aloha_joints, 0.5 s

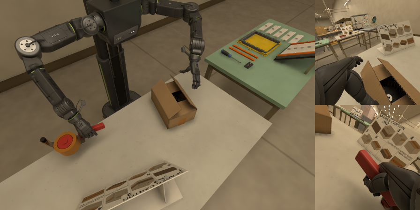R joints 32 95 -70 94 121 -16 -17, 416 -511 73, 3 22 -98, 100 -9 1, 0, tips 18 49 98, 18 55 107, 5 27 76, -6 26 78, -19 33 85. L joints 90 33 -99 84 97 -35 36, 601 16 220, -19 -46 -87, -92 38 0, 81, tips 13 31 89, 18 -110 90, 3 -111 91, -11 -111 88, -26 -105 71. Torso joints 776. Base. Camera 955 -636 893, -40 48 -78, 73 68 4
[1.577, 0.573, -1.734, 1.470, 1.700, -0.608, 0.620, 1.00, 0.013, 0.031, 0.089, 0.018, -0.110, 0.090, 0.003, -0.111, 0.091, -0.011, -0.111, 0.088, -0.026, -0.105, 0.071, 0.565, 1.654, -1.218, 1.636, 2.107, -0.274, -0.292, 0.00, 0.018, 0.049, 0.098, 0.018, 0.055, 0.107, 0.005, 0.027, 0.076, -0.006, 0.026, 0.078, -0.019, 0.033, 0.085, 0.776, 0.000, 0.000, 0.000]

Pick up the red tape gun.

[1.577, 0.574, -1.734, 1.470, 1.700, -0.607, 0.620, 1.00, 0.012, 0.031, 0.088, 0.019, -0.110, 0.090, 0.003, -0.110, 0.091, -0.010, -0.110, 0.088, -0.026, -0.105, 0.070, 0.619, 1.845, -1.060, 1.777, 2.025, -0.469, -0.109, 0.00, 0.018, 0.061, 0.092, 0.017, 0.048, 0.106, 0.005, 0.025, 0.073, -0.004, 0.023, 0.073, -0.015, 0.029, 0.082, 0.776, 0.000, 0.000, 0.000]
